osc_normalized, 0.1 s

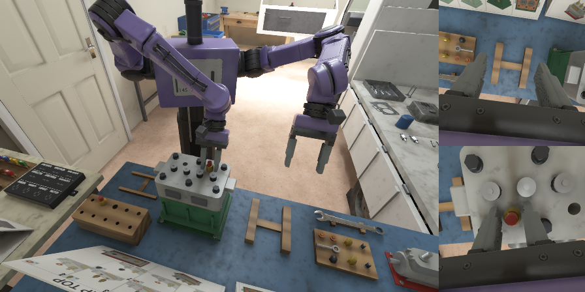R 480 9 231, 35 -14 -93, -36 -93 0, 32. L 608 234 339, 42 -19 -89, -41 -91 0, 68. Base. Camera 928 -45 701, -75 14 -65, 15 99 3

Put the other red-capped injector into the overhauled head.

[0.001, -0.003, 0.042, 0.000, 0.000, 0.000, 0.32, 0.000, 0.000, 0.000, 0.000, 0.000, 0.000, -0.44, 0.000, 0.000, 0.000]
